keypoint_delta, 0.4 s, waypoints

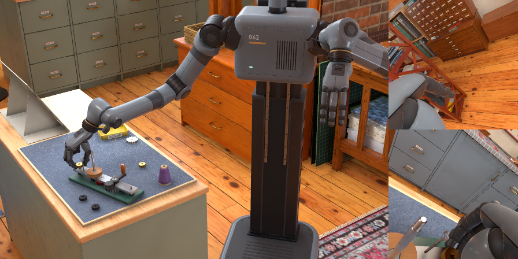R -458 1022 1755, 0 100 1, -93 1 -38, 19, tips 19 30 123, 25 65 125, 6 65 124, -13 41 61. L 353 651 1369, 1 100 0, 28 0 96, 96, tips 17 13 122, 29 -106 123, 6 -107 125, -18 -107 121. Base. Camera 1094, -1 45 89, 100 3 0

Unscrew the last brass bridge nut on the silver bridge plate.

R499501500502500499501500501t499499500i500501500m500501500r500500501 L499501499500499501500499501 B500500500
